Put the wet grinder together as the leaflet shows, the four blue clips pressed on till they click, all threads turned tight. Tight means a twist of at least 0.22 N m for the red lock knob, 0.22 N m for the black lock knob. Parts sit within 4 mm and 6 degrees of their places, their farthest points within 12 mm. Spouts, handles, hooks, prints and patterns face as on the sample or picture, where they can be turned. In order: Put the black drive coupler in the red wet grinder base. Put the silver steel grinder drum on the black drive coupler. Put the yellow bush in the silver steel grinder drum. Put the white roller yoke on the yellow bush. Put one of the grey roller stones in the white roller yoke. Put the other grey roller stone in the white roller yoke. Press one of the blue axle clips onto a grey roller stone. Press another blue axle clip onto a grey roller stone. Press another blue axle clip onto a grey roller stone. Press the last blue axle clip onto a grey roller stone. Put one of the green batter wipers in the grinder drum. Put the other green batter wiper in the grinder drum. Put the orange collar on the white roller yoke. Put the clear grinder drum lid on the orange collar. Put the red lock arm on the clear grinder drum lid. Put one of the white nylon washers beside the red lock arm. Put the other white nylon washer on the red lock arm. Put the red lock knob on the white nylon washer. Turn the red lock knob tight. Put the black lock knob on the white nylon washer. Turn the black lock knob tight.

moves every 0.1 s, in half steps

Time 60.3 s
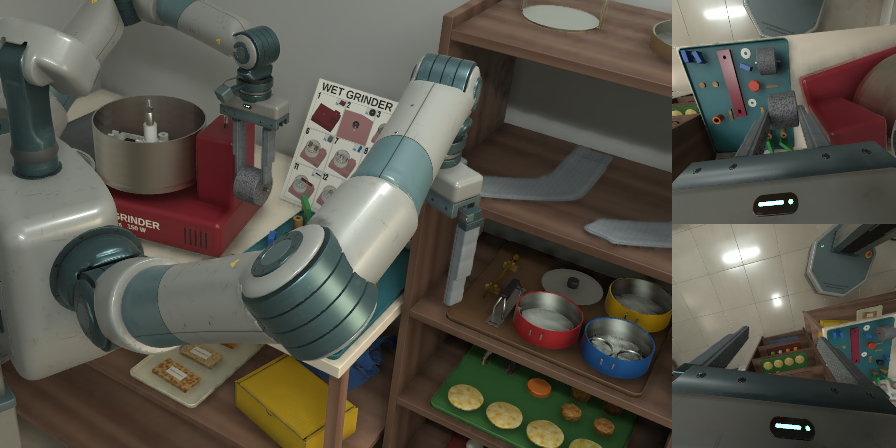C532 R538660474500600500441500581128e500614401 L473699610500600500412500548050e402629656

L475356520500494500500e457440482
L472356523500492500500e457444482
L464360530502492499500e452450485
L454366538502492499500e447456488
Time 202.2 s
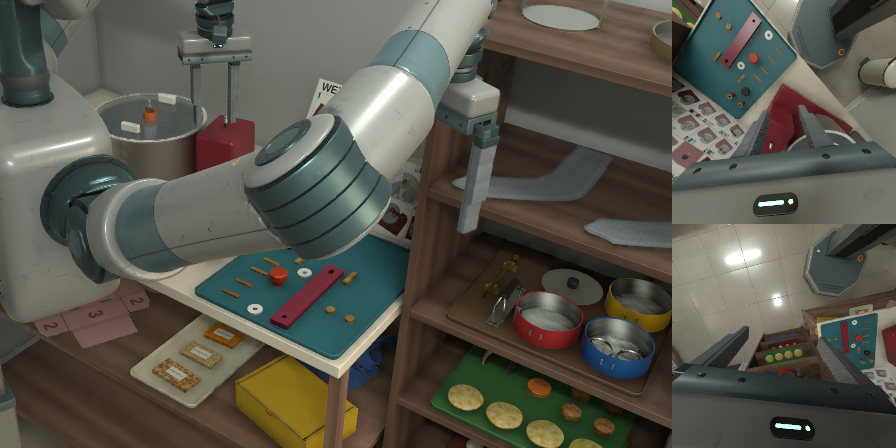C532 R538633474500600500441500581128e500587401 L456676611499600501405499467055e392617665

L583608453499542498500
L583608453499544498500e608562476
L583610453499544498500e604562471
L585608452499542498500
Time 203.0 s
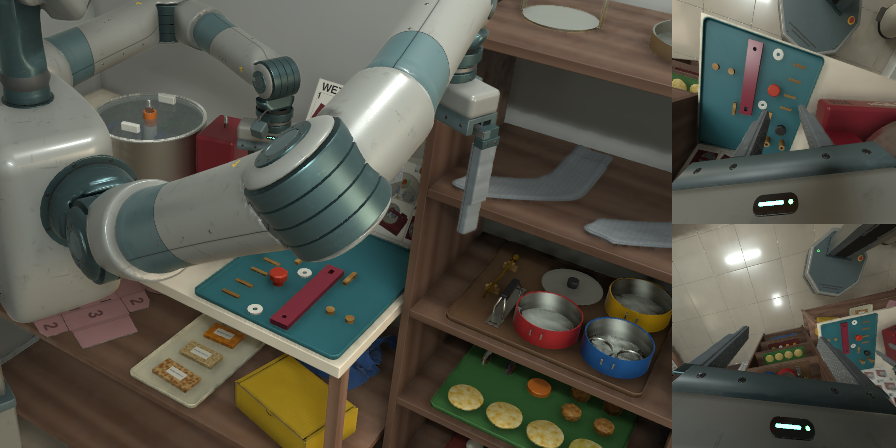C532 R538632474500600500441500581128e500587401 L484713595499600500401499516055e426638655

L585608454501542496500
L584606455501542496500e575566443
L577596459499540498500e567558444
L568584465499534498500
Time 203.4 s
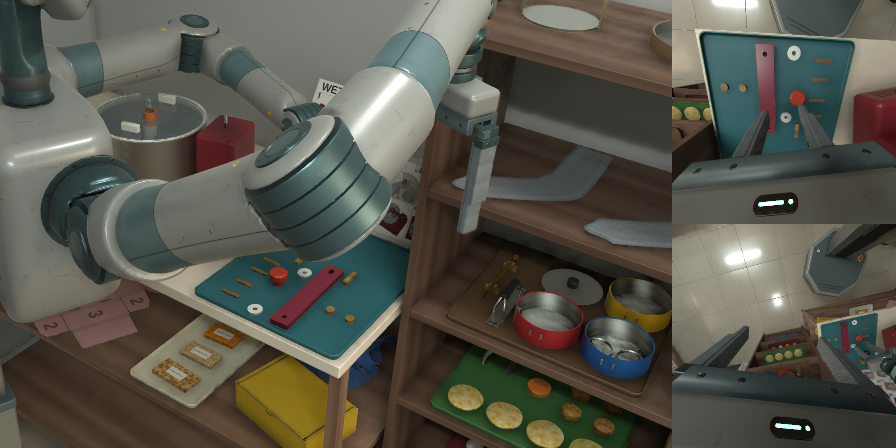C532 R538632474500600500441500581128e500587401 L498731587499600500408499539055e439649646

L552564473499526498500
L536546483501518497500
L520524491
hold
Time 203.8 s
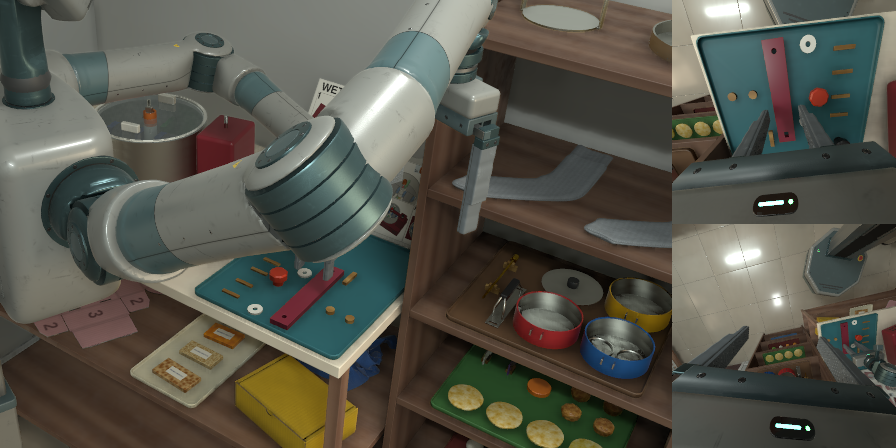C532 R538632474500600500441500581128e500587401 L506740583499600500413499550055e445655640

L500500500499502498500
L498498501
hold
hold
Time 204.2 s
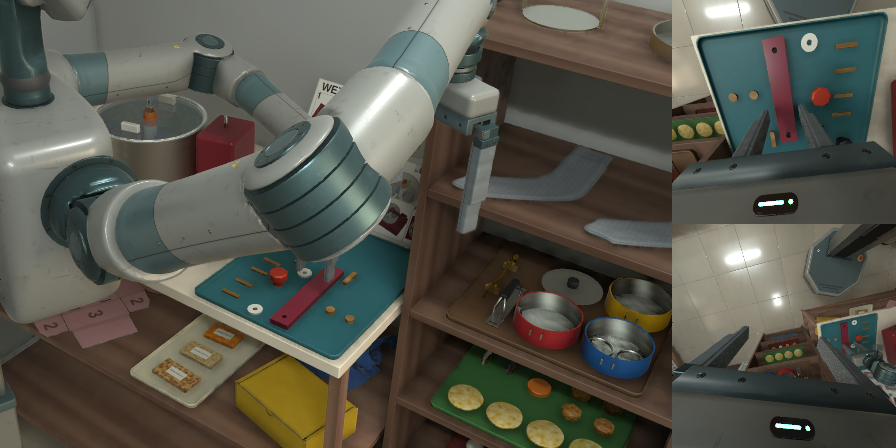C532 R538632474500600500441500581128e500587401 L506740583500600500414500551055e445655640

L498518501
L498536501
L497552499
L497554499
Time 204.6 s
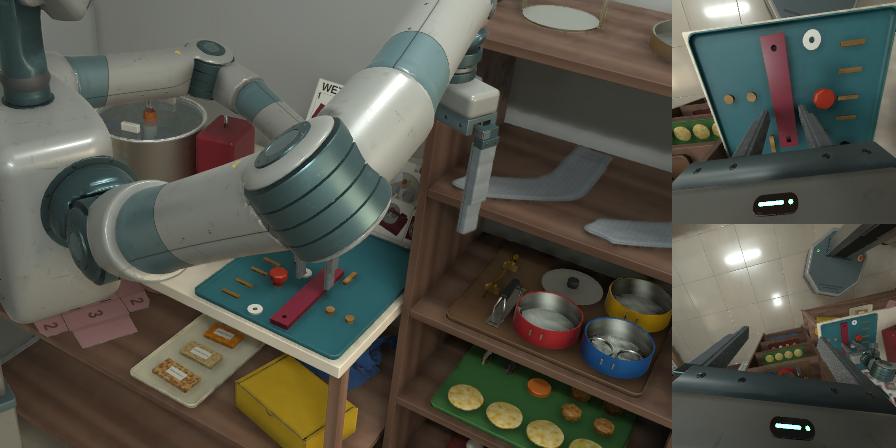C532 R538632474500600500441500581128e500587401 L506746583500600500414500551055e445658639

L497542499
L498528501
L496514501
hold
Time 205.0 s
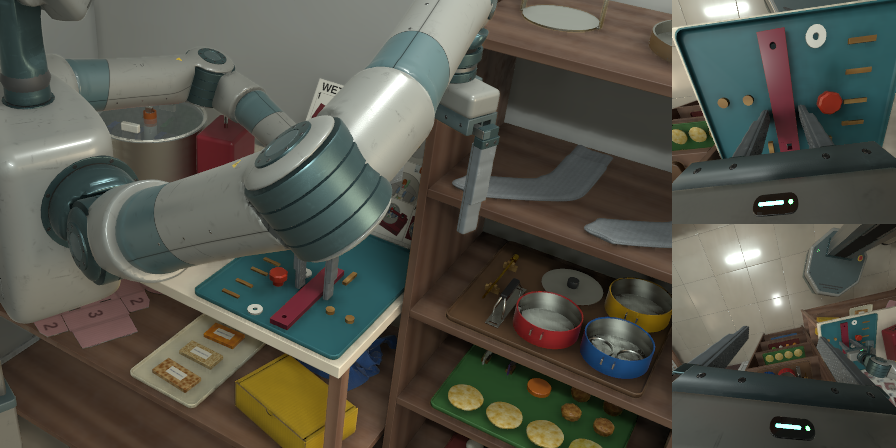C532 R538632474500600500441500581128e500587401 L506751583500600500414500551055e445662638

hold
L498498501500500500470
hold
hold
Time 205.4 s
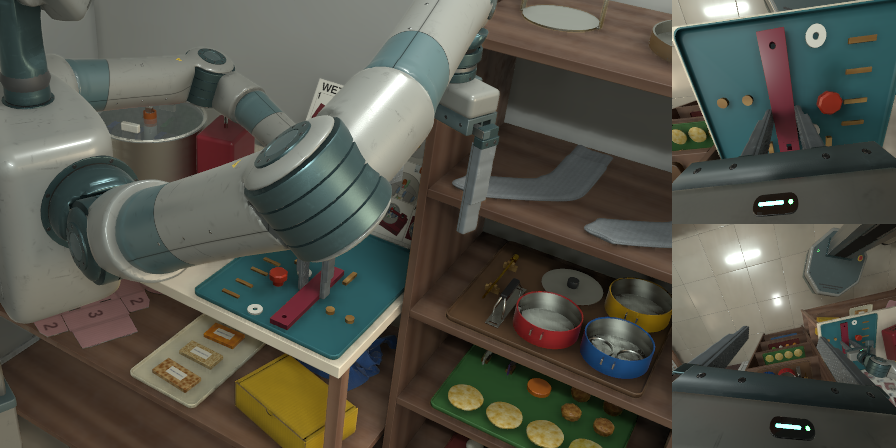C532 R538632474500600500441500581128e500587401 L506751583500600500414500551039e445662638

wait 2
L498486501
L498470501
L498434501
L496410499
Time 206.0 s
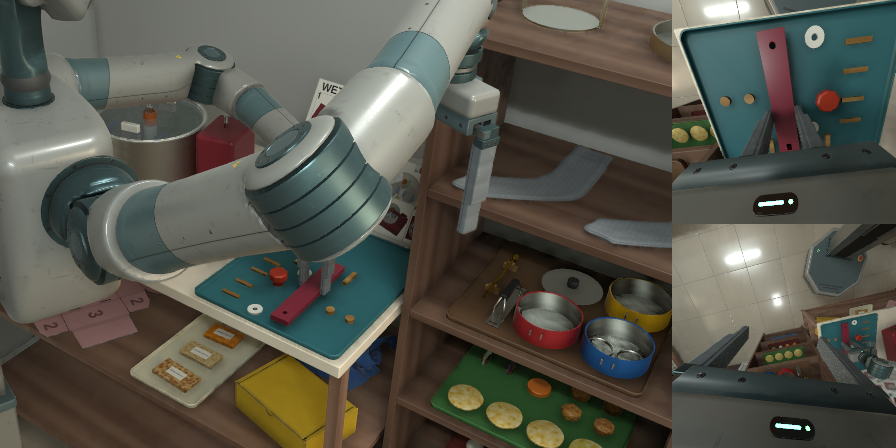C532 R538632474500600500441500581128e500587401 L506748583500600500414500551039e445660639

L496420499
L496452499
hold
hold
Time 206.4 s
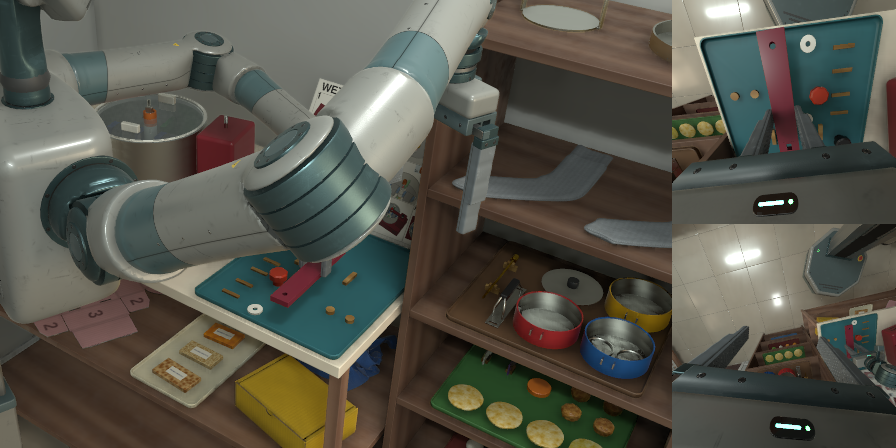C532 R538632474500600500441500581128e500587401 L506738583500600500414500551039e445654640

hold
L497496499
hold
hold
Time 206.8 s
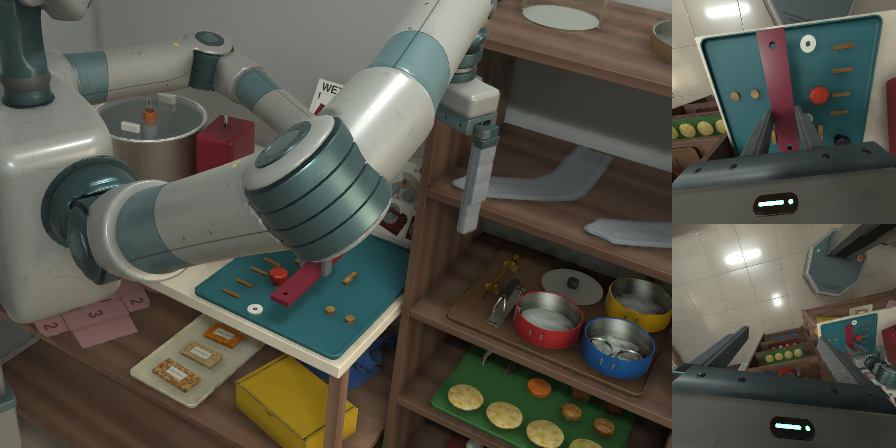C532 R538632474500600500441500581128e500587401 L506738583500600500414500551039e445654640

L497496499
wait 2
L481462513500484500500
L467426527500470500500
L454396538499458498500
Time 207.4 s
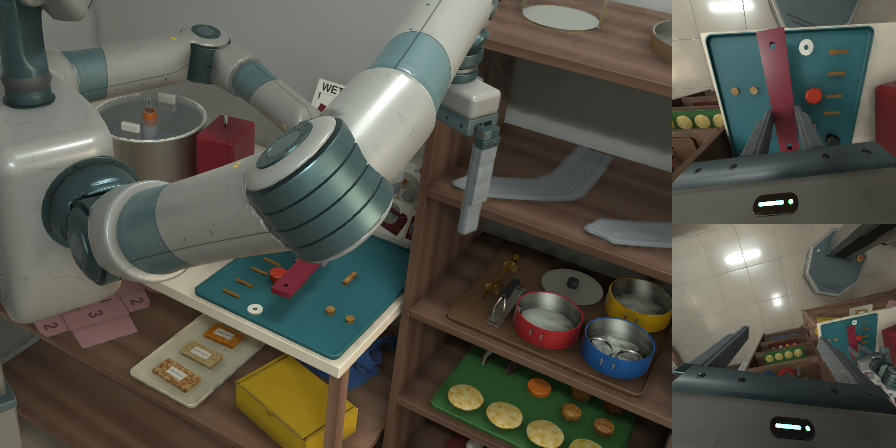C532 R538633474500600500441500581128e500587401 L504731585500600500409500542039e443651642

L447390543500454500500
L447390543500452500500e452430539
L449390542501452502500
L451390541500452500500
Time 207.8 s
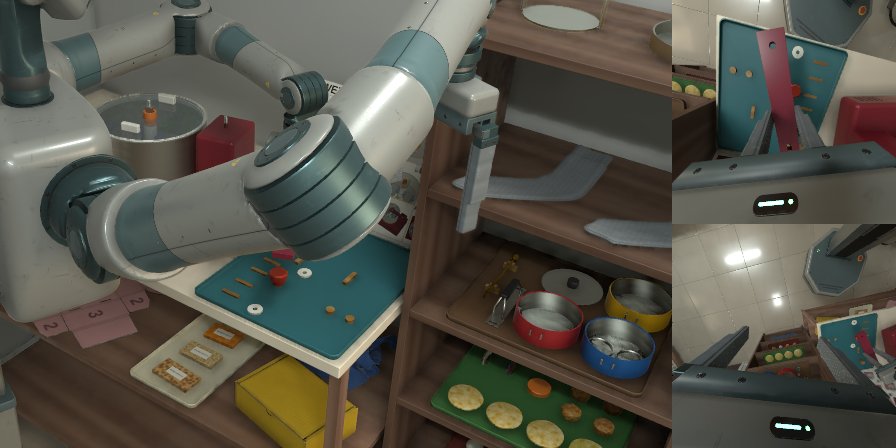C532 R538632474500600500441500581128e500587401 L496713592501600501401501516039e434640649

L449390542498454501500
L449392542498454501500
L447396543499454503500
L447404543501452502500
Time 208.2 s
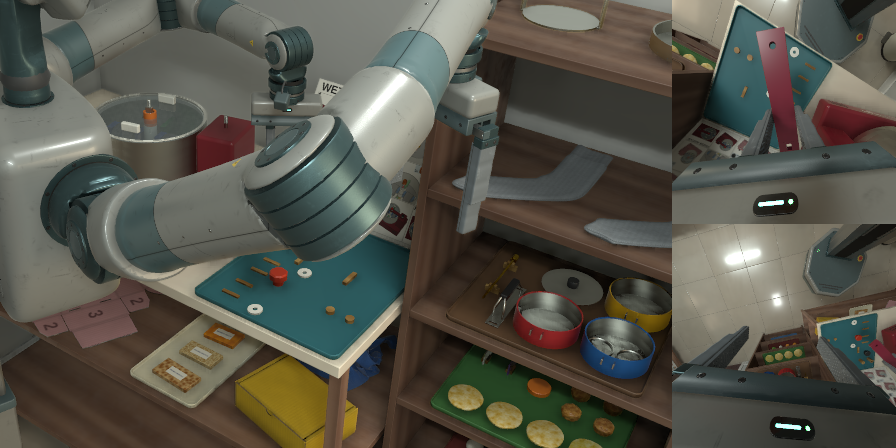C532 R538632474500600500441500581128e500587401 L488695599500600500401500489039e425630655

L447412543500452500500e438444523
L444420546500452500500
L440426552500454500500
L426436561500454500500
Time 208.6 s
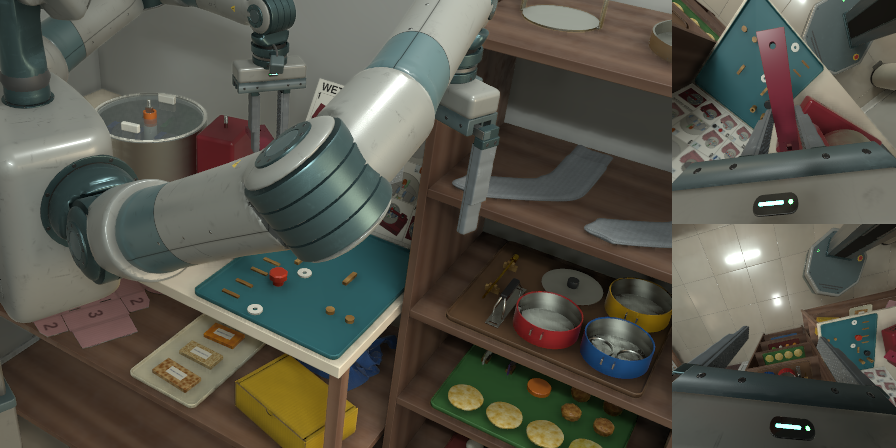C532 R538632474500600500441500581128e500587401 L479682607501600500407501463039e413621659

L415446571500454500500
L407464578500454500500
L403482584501454502500e379500535
L401494585501454502500e379506529
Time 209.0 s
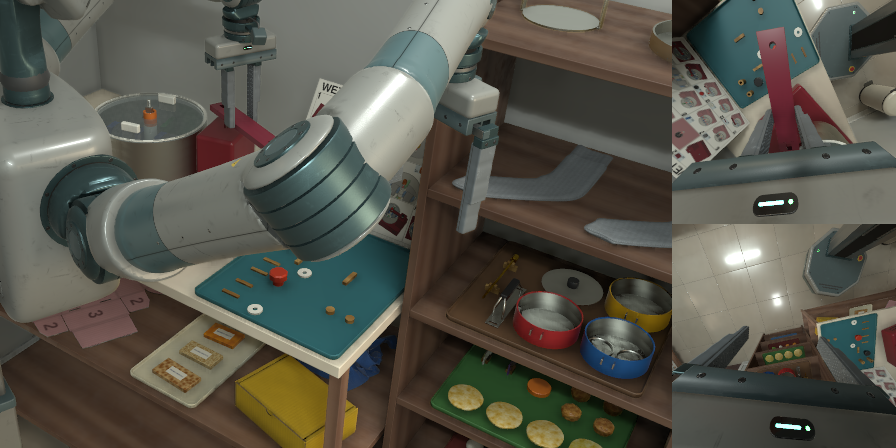C532 R538632474500600500441500581128e500587401 L464677620501600500420501440039e395619665

L401498585501452502500e375512526
L402498582500452500500e377516519
L403498580500452500500
L403498580500454500500
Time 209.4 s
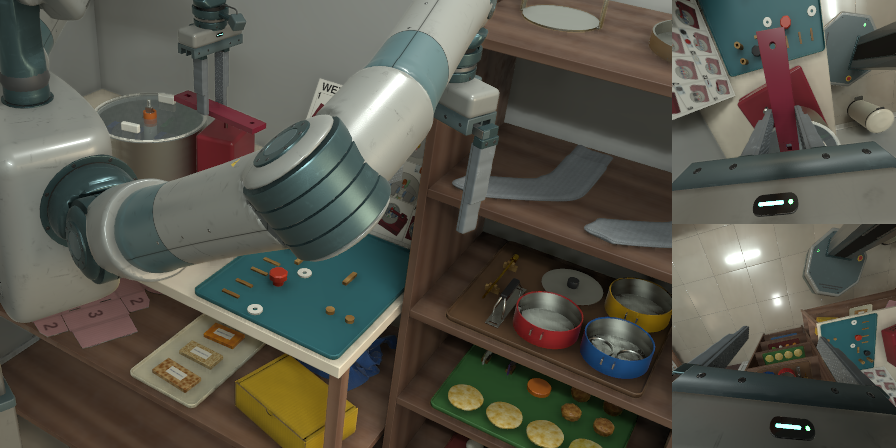C532 R538632474500600500441500581128e500587401 L450677632501600500437501422039e374621669

L405498579500454500500
L412498574500458500500
R497498499 L422498567501462502500
L441498549501472502500
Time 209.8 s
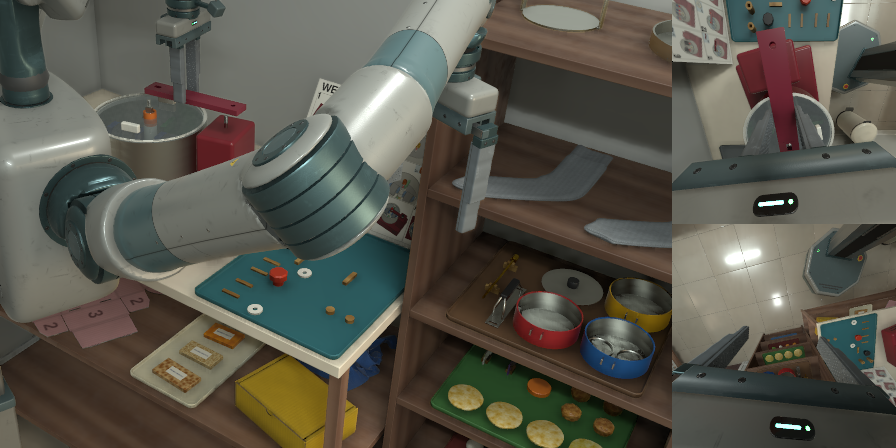C532 R538632474500600500441500581128e500587401 L434677646501600500461500408039e355626669

L457498535501480502500
L476498517500488500500
hold
hold
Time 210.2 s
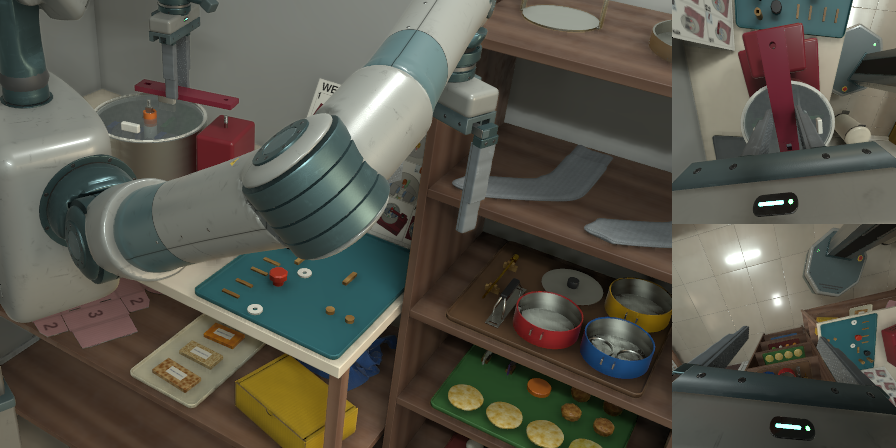C532 R538632474500600500441500581128e500587401 L430677649500600500467500405039e349628668

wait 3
L499498498
hold
hold
L500518500e498502501
L498538501500502500500e496510501
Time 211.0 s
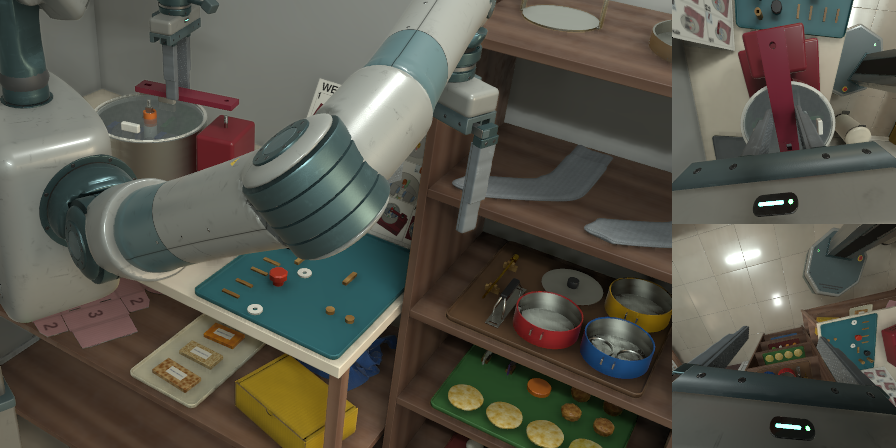C532 R538632474500600500441500581128e500587401 L430678650500600500467500405039e349628668

L498544501e494514502
L498538501e496512501
L498528501
L497526499
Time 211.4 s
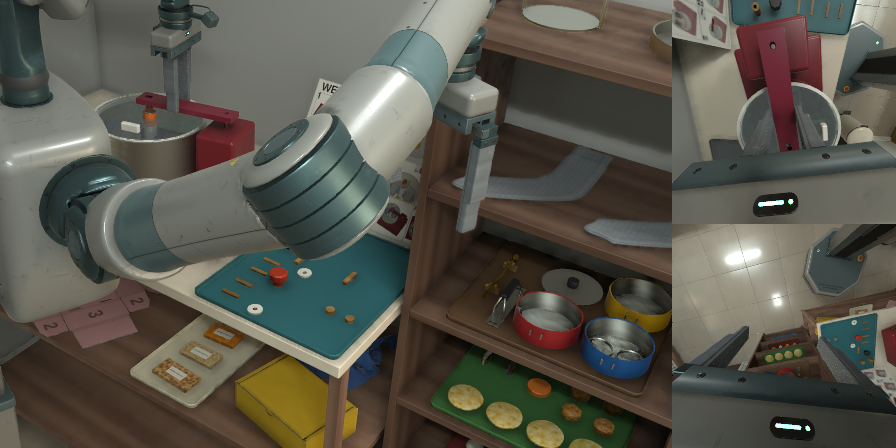C532 R538632474500600500441500581128e500587401 L430685650500600500467500406039e348630669

L497526499501500497500
L497524499
L499520498
L500514500
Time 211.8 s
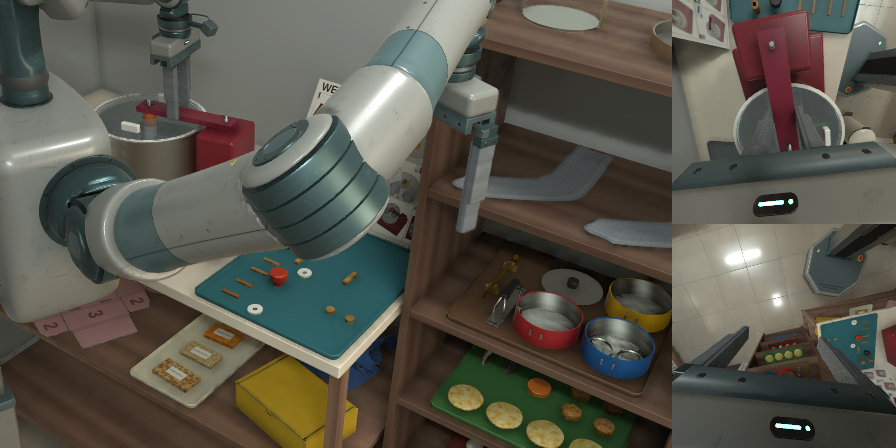C532 R538632474500600500441500581128e500587401 L430689650501600500467500406039e348631669

L500508500
hold
hold
L500500500500500500510
L501494497500502500500
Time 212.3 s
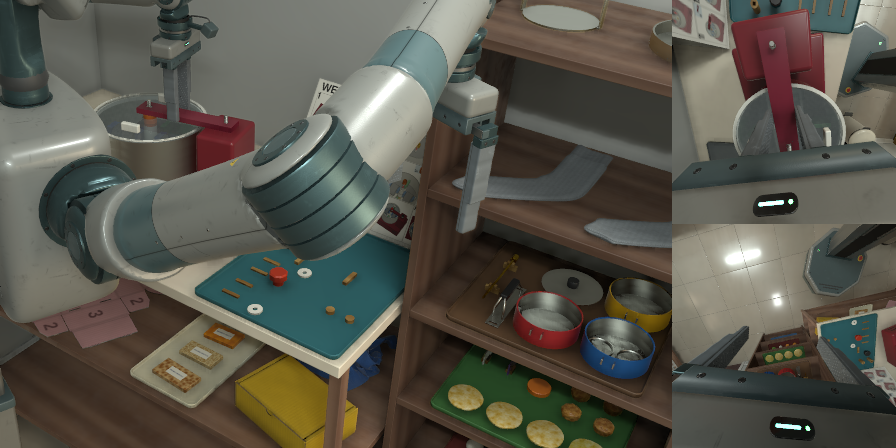C532 R538632474500600500441500581128e500587401 L430690650501600500467500406049e348632669

L508462493500506500500
L519424482500512500500
L545406465500520500500
L568414448500528500500
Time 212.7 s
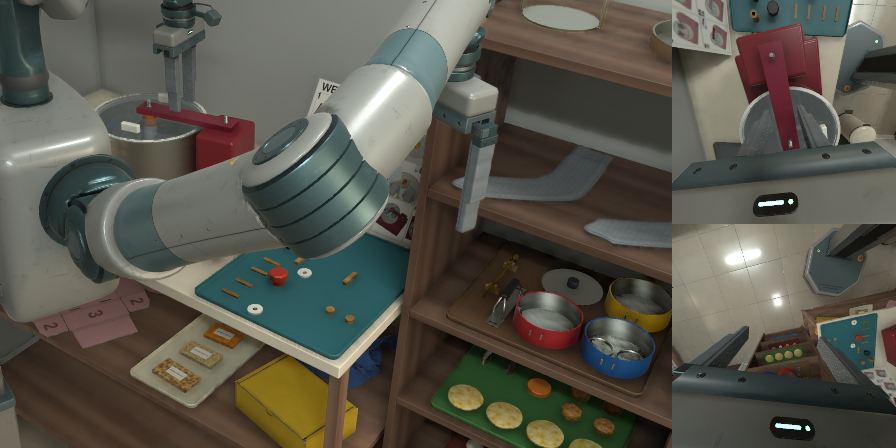C532 R538632474500600500441500581128e500587401 L434681648501600500462500408049e352628669

L585440435500536500500e611448500
L591462433500542500495e618456496
L596480429500544500500e624464491
L601490425500546500500e629472487
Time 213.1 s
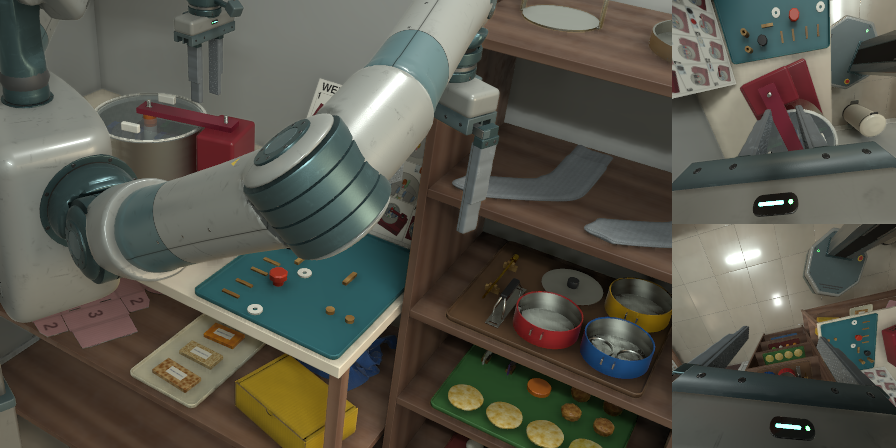C532 R538632474500600500441500581128e500587401 L448673637500600500442500418044e371620669

L607502421500546500500e636482482
L609514418499548498500e636490476
L607532421499548498500e631504474
L601548425501548497500
